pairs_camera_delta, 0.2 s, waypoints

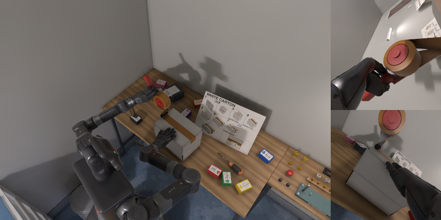R -11 213 1537, 29 30 91, 54 -84 10, 30, tips 55 104 75, 27 144 96, 4 154 101, -18 145 97, -40 124 84. L -71 -123 1511, 67 -63 38, -57 -12 81, 17, tips 7 -29 124, 20 -62 126, 4 -61 124, -12 -60 122, -30 -60 110. Base. Camera 2273, -3 -62 -78

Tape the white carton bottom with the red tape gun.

R: position x=-1 y=+4 z=+4 rotation rx=-1.3 ry=-1.0 rz=+0.5 grip=-4 index index_x=+0 index_y=-2 index_z=+2 middle middle_x=+1 middle_y=-6 middle_z=+7 ring ring_x=+1 ring_y=-4 ring_z=+4 little little_x=+0 little_y=+0 little_z=+0 | L: position x=+3 y=+6 z=+5 rotation rx=-0.4 ry=-0.3 rz=+0.3 grip=-15 thumb thumb_x=+5 thumb_y=-29 thumb_z=-11 index index_x=+0 index_y=+17 index_z=-6 middle middle_x=+0 middle_y=+6 middle_z=-3 ring ring_x=+0 ring_y=+6 ring_z=-2 little little_x=+1 little_y=+0 little_z=+0 | base forward=+0 left=+0 turn_left=+0.0
